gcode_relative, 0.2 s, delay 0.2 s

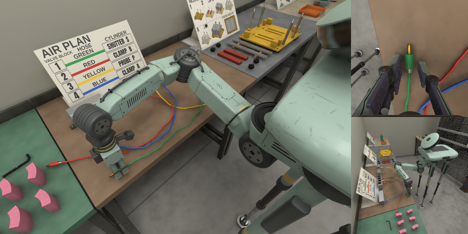R 530 349 24, 0 0 -100, 100 -8 0, 30. Base. Camera 167 397 608, 51 -44 -74, -68 -74 -2

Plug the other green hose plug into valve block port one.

G4 P0
